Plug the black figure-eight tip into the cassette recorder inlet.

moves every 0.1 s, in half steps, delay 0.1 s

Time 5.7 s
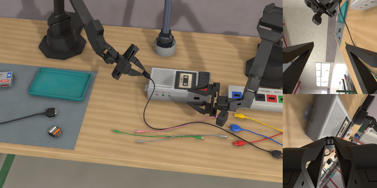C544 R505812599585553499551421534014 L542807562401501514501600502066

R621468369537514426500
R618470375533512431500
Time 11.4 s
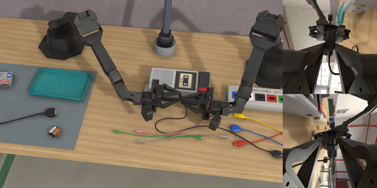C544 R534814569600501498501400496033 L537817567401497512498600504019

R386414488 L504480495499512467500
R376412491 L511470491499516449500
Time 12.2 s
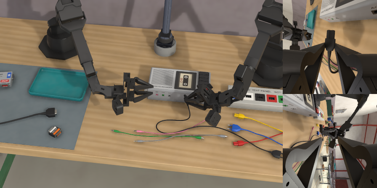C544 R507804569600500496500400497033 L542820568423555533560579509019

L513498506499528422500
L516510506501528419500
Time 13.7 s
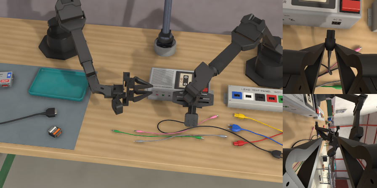C544 R507804569600500497500400497033 L548828572507587549599500486019

L505486507488498511500
L509490511483498514500
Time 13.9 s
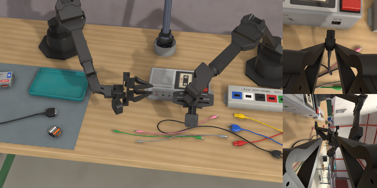C544 R507804569600500497500400497033 L549829572507587549599499486019

L511488512480500517500
L509492511483500514500
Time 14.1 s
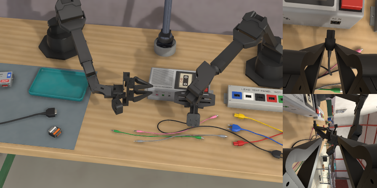C544 R507804569600500497500400497033 L550830573504589546599502487019

L508494509485500511500
L503490505
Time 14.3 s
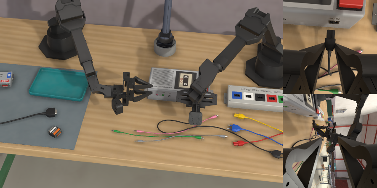C544 R507804569600500497500400497033 L551832574502590543599503488019

L499484504491502508500
hold
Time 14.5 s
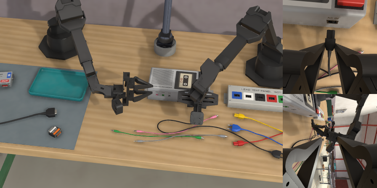C544 R507804569600500497500400497033 L552833575501591542599504488019

L496476502493502508500
L494474500
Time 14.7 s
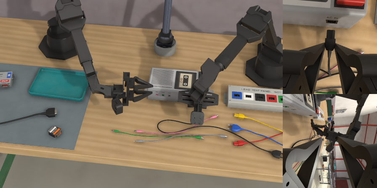C544 R507804569600500497500400497033 L552833575501591541599504488019

hold
hold
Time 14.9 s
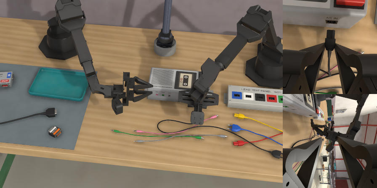C544 R507804569600500497500400497033 L552834575501591541599504488019

L493474508496502507500
L494476516
L493476520496502510500
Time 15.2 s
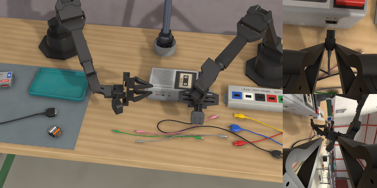C544 R507804569600500497500400497033 L553834575501591541599505488019

L491474519
L491474513
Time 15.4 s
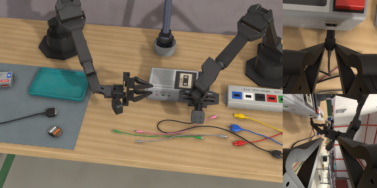C544 R507804569600500497500400497033 L553834577500591541599505488019

hold
hold
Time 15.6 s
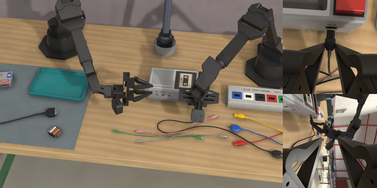C544 R507804569600500497500400497033 L553834578499591541599506488019

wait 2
L493474505
L495474509
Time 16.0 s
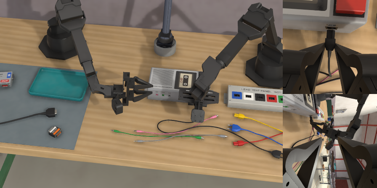C544 R507804569600500497500400497033 L553834578499591541599506488019

L494474510
L494474513496502505500
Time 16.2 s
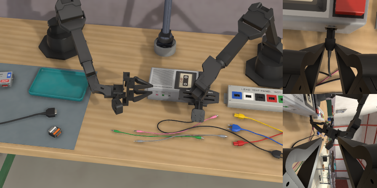C544 R507804569600500497500400497033 L553834578499591541599506488019

L493474518
L493476520497502503500
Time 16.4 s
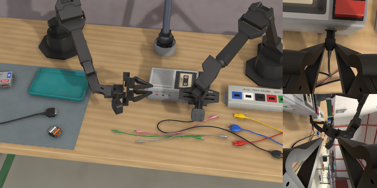C544 R507804569600500497500400497033 L553834579499591541599506488019

L494476519
hold
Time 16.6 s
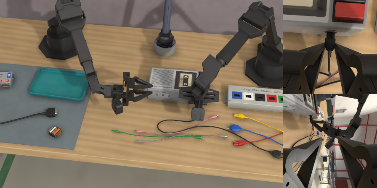C544 R507804569600500497500400497033 L553834580499591541599506488019

L493476515
hold
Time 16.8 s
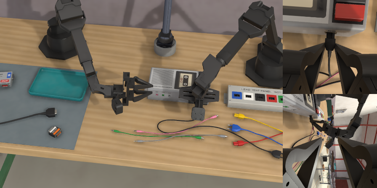C544 R507804569600500497500400497033 L553834580499591541599506488019

L493476515499504504500
L493476520
L493478526500506503500
L494480537504508501500
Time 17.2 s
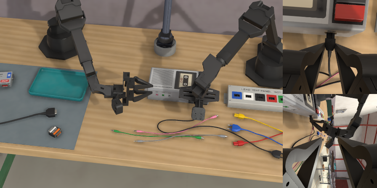C544 R507804569600500497500400497033 L553834580499591540599506489019

L494484553507510498500
L495488573512514495500
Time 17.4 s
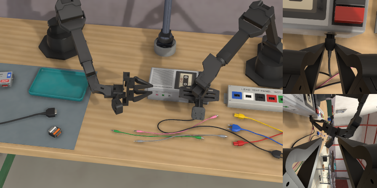C544 R507804569600500497500400497033 L553834581499591541599506488019

L497492592517516493500
L497494608519518490500
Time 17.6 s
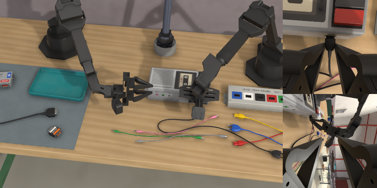C544 R507804569600500497500400497033 L554834582499591542599506488019

L497494616520520489500
L497494614520522489500
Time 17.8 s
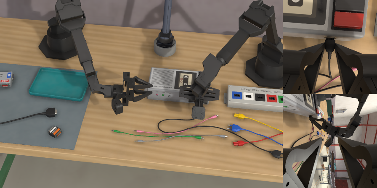C544 R507804569600500497500400497033 L554834583499590543599506489019

L498494607
hold
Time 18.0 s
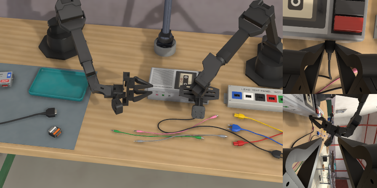C544 R507804569600500497500400497033 L554834584500590543599506489019

hold
L496488557510512495500
L495482515502504501500
L494478489493500505500
L494476471491496508500
L492474467
L492476469
L493478481492498506500
L492480493496500505500
L493480496
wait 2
L494480498496500505521
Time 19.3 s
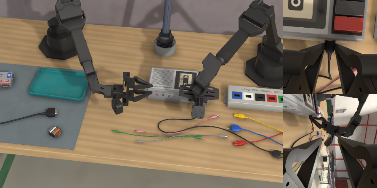C544 R507804569600500497500400497033 L554834584500590543599506489019

hold
hold
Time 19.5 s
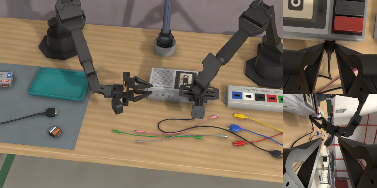C544 R507804569600500497500400497033 L554834584500590543599506489024

hold
hold
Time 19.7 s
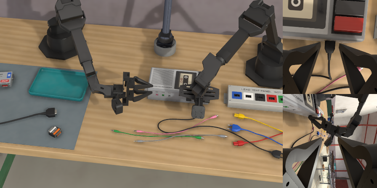C544 R507804569600500497500400497033 L554834584500590543599506489040

hold
L492470491
L491448479495500506500
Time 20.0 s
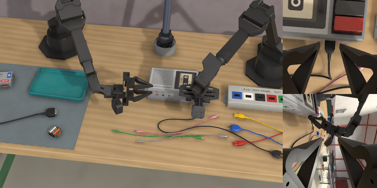C544 R507804569600500497500400497033 L554834584500590543599506489040

L490420465
L488394453491498508500
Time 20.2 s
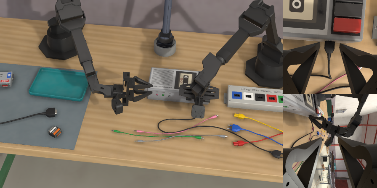C544 R507804569600500497500400497033 L554833584501590544599505488040

L491374450
L491364452
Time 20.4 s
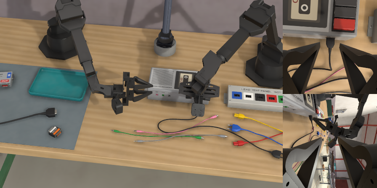C544 R507804569600500497500400497033 L553827581501590543599505488040

L493370462493498508500
L492386472
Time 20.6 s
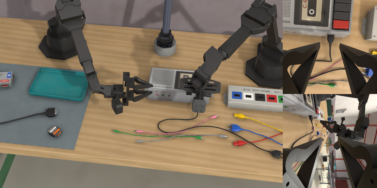C544 R507804569600500497500400497033 L553819578500590543599505488040

L494410482
hold
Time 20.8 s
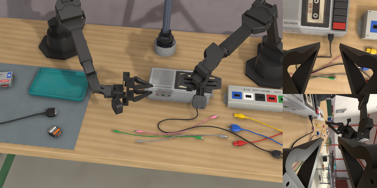C544 R507804569600500497500400497033 L553814576500590543599505488040

hold
hold
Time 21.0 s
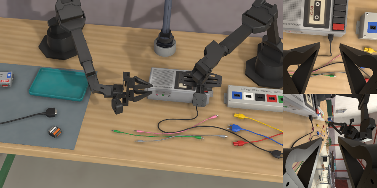C544 R507804569600500497500400497033 L553810576501590543599505488040

L497464492
hold
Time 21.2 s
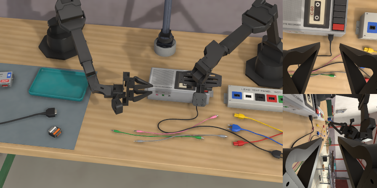C544 R507804569600500497500400497033 L553810576501590543599505488040

hold
hold
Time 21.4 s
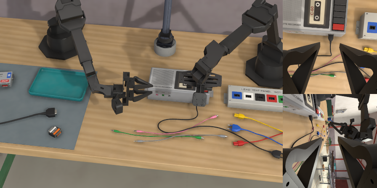C544 R507804569600500497500400497033 L553810576501590543599505488040

hold
hold
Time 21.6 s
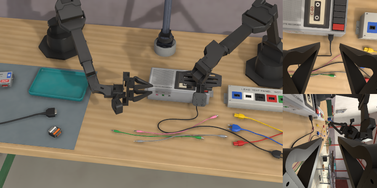C544 R507804569600500497500400497033 L553810576501590543599505488040

hold
hold
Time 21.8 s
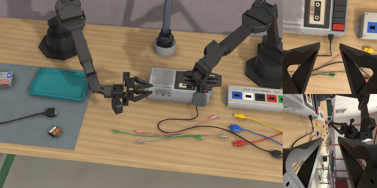C544 R507804569600500497500400497033 L553810576501590543599505488040

done
